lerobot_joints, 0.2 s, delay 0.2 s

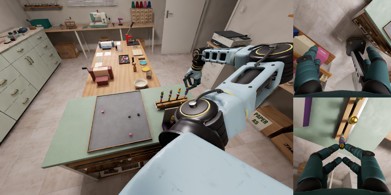R joints 57 121 -83 85 -73 70 160, 181 -695 158, -1 -3 -100, 95 -30 0, 11, tips 18 -14 131, 19 13 131, -19 8 128, -19 -8 128. L joints 123 70 -96 109 -71 110 -49, 403 318 359, 0 0 -100, 0 -100 0, 112, tips 19 66 131, 19 -66 131, -19 -66 131, -19 66 131. Torso joints 737. Base. Head -54 46. Camera 98 -67 618, 40 -57 -72, -81 -58 0
{"right_j1.pos": 56.9, "right_j2.pos": 121.1, "right_j3.pos": -83.2, "right_j4.pos": 84.8, "right_j5.pos": -72.5, "right_j6.pos": 69.6, "right_j7.pos": 159.6, "right_grip.pos": 10, "right_thumb_x.pos": 18.3, "right_thumb_y.pos": -14.2, "right_thumb_z.pos": 131.0, "right_index_x.pos": 18.6, "right_index_y.pos": 12.9, "right_index_z.pos": 130.9, "right_middle_x.pos": -18.6, "right_middle_y.pos": 7.5, "right_middle_z.pos": 128.1, "right_ring_x.pos": -18.6, "right_ring_y.pos": -8.0, "right_ring_z.pos": 128.0, "left_j1.pos": 122.8, "left_j2.pos": 70.4, "left_j3.pos": -95.9, "left_j4.pos": 108.7, "left_j5.pos": -70.8, "left_j6.pos": 110.0, "left_j7.pos": -48.8, "left_grip.pos": 100, "left_thumb_x.pos": 18.6, "left_thumb_y.pos": 66.1, "left_thumb_z.pos": 131.0, "left_index_x.pos": 18.6, "left_index_y.pos": -66.1, "left_index_z.pos": 131.1, "left_middle_x.pos": -18.6, "left_middle_y.pos": -66.1, "left_middle_z.pos": 131.1, "left_ring_x.pos": -18.6, "left_ring_y.pos": 66.1, "left_ring_z.pos": 131.0, "t1.pos": 737.0, "forward.pos": 0.0, "left.pos": 0.0, "turn_left.pos": 0.0, "pan.pos": -54.4, "tilt.pos": 45.9}

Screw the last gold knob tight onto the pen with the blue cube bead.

{"right_j1.pos": 61.0, "right_j2.pos": 120.2, "right_j3.pos": -83.9, "right_j4.pos": 84.6, "right_j5.pos": -74.4, "right_j6.pos": 70.6, "right_j7.pos": 122.7, "right_grip.pos": 15, "right_thumb_x.pos": 18.3, "right_thumb_y.pos": -16.8, "right_thumb_z.pos": 130.9, "right_index_x.pos": 18.6, "right_index_y.pos": 16.9, "right_index_z.pos": 130.9, "right_middle_x.pos": -18.6, "right_middle_y.pos": 14.1, "right_middle_z.pos": 130.1, "right_ring_x.pos": -18.6, "right_ring_y.pos": -14.3, "right_ring_z.pos": 129.9, "left_j1.pos": 122.9, "left_j2.pos": 70.3, "left_j3.pos": -95.8, "left_j4.pos": 108.7, "left_j5.pos": -70.8, "left_j6.pos": 110.1, "left_j7.pos": -48.8, "left_grip.pos": 100, "left_thumb_x.pos": 18.6, "left_thumb_y.pos": 66.1, "left_thumb_z.pos": 131.0, "left_index_x.pos": 18.6, "left_index_y.pos": -66.0, "left_index_z.pos": 131.1, "left_middle_x.pos": -18.6, "left_middle_y.pos": -66.1, "left_middle_z.pos": 131.1, "left_ring_x.pos": -18.6, "left_ring_y.pos": 66.1, "left_ring_z.pos": 131.0, "t1.pos": 736.4, "forward.pos": 0.0, "left.pos": 0.0, "turn_left.pos": 0.0, "pan.pos": -54.4, "tilt.pos": 45.9}
